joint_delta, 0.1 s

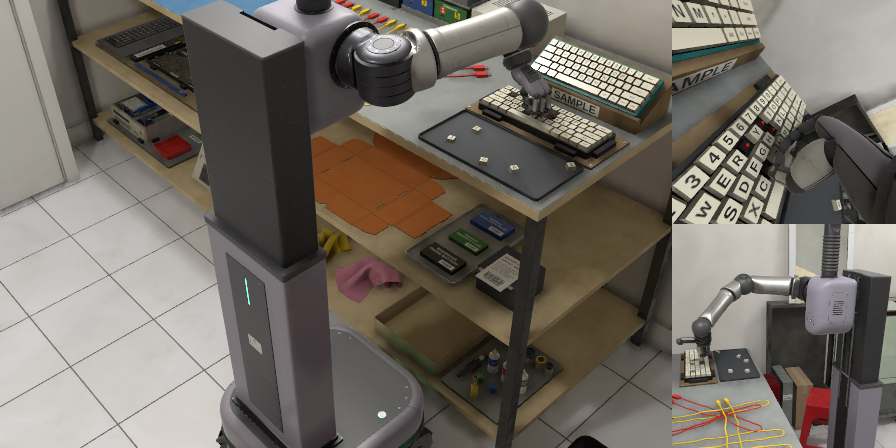R joints 96 19 57 74 -94 -94 150, 535 -149 32, 0 0 -100, -12 -99 0, 0, tips 15 31 91, 16 48 91, 5 37 63, -8 34 56. Torso joints 801. Base. Camera -784 -1043 976, 50 60 -62, 75 -66 -4

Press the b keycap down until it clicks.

R490495496491497509501500t500499500i500500500m500500500r500500500 B500500500
